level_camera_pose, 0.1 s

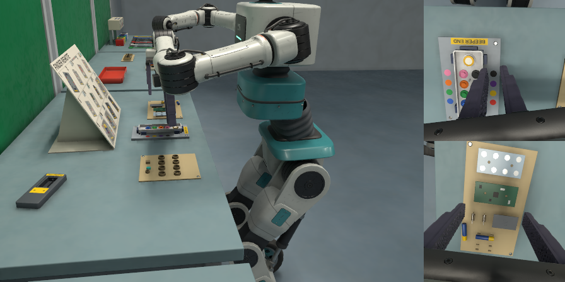R -188 372 1465, -1 100 0, -99 -1 -14, 98. L -126 392 1151, 6 100 3, 30 1 -95, 21. Base. Camera 1252, 1 37 93, 100 -2 0
R453593616499600500401499486098 L469598538506600503530501405021 B500500500

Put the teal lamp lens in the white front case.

L467598526511599505543500410021
